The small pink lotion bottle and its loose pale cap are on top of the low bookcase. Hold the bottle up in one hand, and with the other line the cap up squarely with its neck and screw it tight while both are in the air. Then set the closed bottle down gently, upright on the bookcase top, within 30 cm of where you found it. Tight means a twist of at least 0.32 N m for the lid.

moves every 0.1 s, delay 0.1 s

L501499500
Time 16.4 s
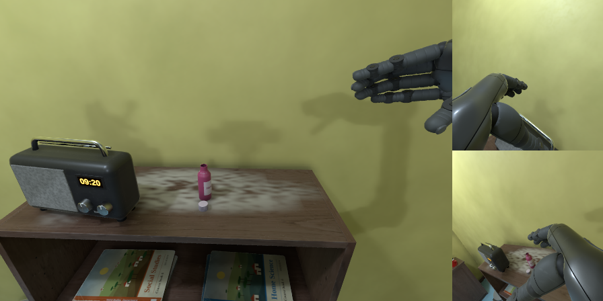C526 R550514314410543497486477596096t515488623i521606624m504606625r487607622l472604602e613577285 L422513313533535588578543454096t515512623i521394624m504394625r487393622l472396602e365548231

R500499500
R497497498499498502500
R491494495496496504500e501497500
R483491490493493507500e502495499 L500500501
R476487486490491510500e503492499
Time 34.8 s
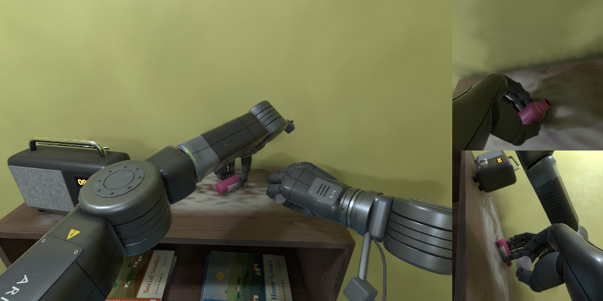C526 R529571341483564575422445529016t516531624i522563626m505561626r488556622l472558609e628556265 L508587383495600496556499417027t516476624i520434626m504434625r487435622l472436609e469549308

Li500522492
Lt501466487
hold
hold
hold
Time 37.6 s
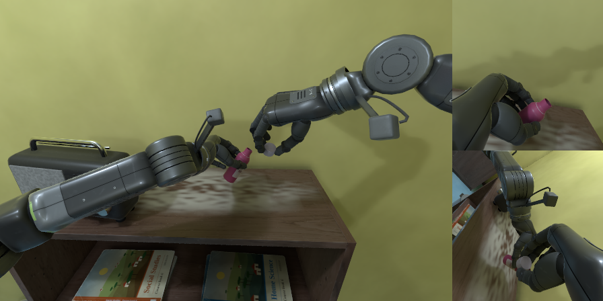C526 R523546349485590542404478514016t516531624i522563626m505561626r488556622l472558609e611530278 L510566372576555533527518406027t516476624i522434626m505434625r488436622l472438609e410566305

R486498515493493494500 L500496485512507482500
R487500514493494494500 L501498485512507482500e489536487
R490501512495495495500 L502498485512507483500e494538487
R492501509496496496500 L502498486512508483500
R494502507498497498500 L502498487511507485500
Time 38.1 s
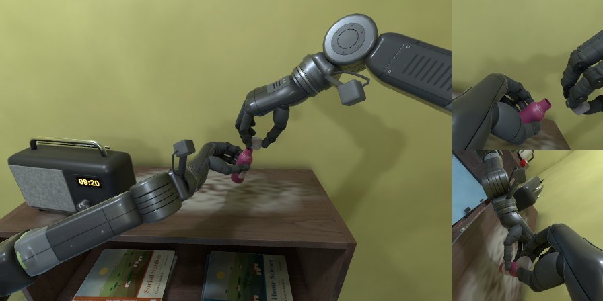C526 R517546355490595531401488506016t516531624i522563626m505561626r488556622l472558609e597528288 L511563366592525531523529407027t516476624i522434626m505434625r488436622l472438609e404582299

R494503506 L502499489509506487500
R496502504 L501499493506503492500
R498500501500500500500 Lt499465487i498521493
hold
hold
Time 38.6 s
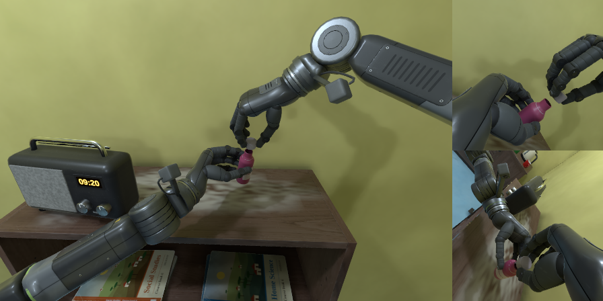C526 R515547357491595529401489504016t516531624i522563626m505561626r488556622l472558609e592529291 L511562362596508526522536409027t515476624i521434626m504434625r488436622l472438609e406596294

hold
hold
hold
R501499499 L501499499
L502499498
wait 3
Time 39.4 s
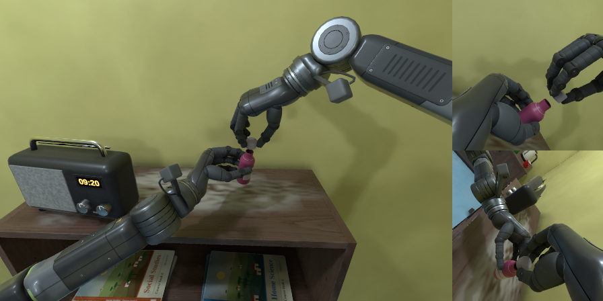C526 R515547357491595529401489504016t516531624i522563626m505561626r488556622l472558609e592529291 L512562362596508526522536409027t515476624i520434626m504434625r488435622l472438609e407597295

R500502499501500500500
R500505500502500501500t499512496i499491497m500494497
R501507500503500501500
R501507500504500502500
hold
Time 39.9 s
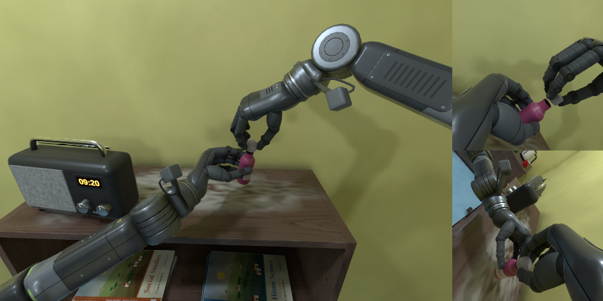C526 R516549358490594531401488503016t515530624i521562625m504560625r488556622l472558609e593530291 L512562362596508526522536409027t515476624i520434626m504434625r488435622l472438609e407597295

R500501499 L500498499
hold
hold
Rt501513497
hold
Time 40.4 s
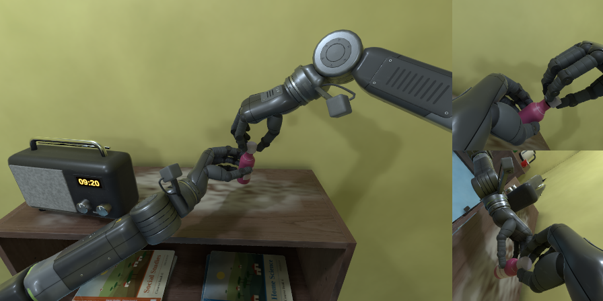C526 R516550358489594533401487503016t515530624i521562625m504560625r488556622l472558609e595531291 L512562362596508526522536409027t515476624i520434626m504434625r488435622l472438609e407597295

R500499499 L500499499
R499499500497500498500e492495502
R498500501495500497500e488494503
R497501501
R498502500498500499500
